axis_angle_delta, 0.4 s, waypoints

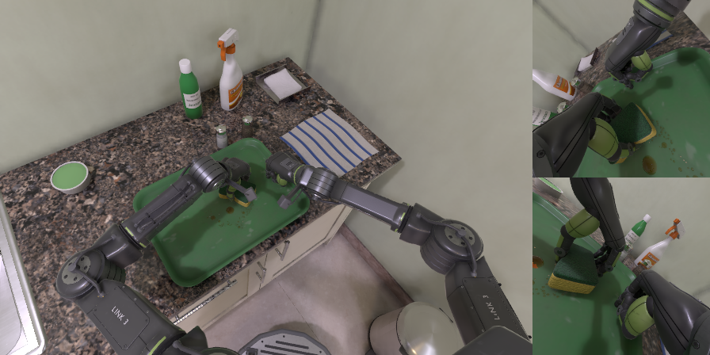R 580 209 925, 21 25 -95, 61 73 32, 0, tips 21 44 80, 17 48 125, 6 44 74, -10 40 66, -22 39 60. L 517 293 933, -1 1 -100, -94 34 1, 45, tips 16 -11 124, 21 -72 125, 4 -70 125, -13 -66 122, -27 -66 110. Camera 83 191 1694, 54 3 -84, 16 -98 7

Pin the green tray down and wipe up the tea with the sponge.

right position: 0.0 0.0 -0.6; rotation: -0.77 0.60 -0.23 0.3; thumb: 0.0 0.0 0.0; index: 0.0 0.1 0.0; middle: 0.0 0.0 0.0; ring: 0.0 0.0 0.1; little: 0.0 0.0 0.1
left position: -4.4 2.3 0.0; rotation: -0.43 -0.22 0.88 0.3; gripper: 3.0; thumb: -0.1 -0.8 0.0; index: 0.0 0.3 0.0; middle: 0.0 0.1 -0.1; ring: 0.0 0.1 -0.1; little: 0.0 0.0 0.0
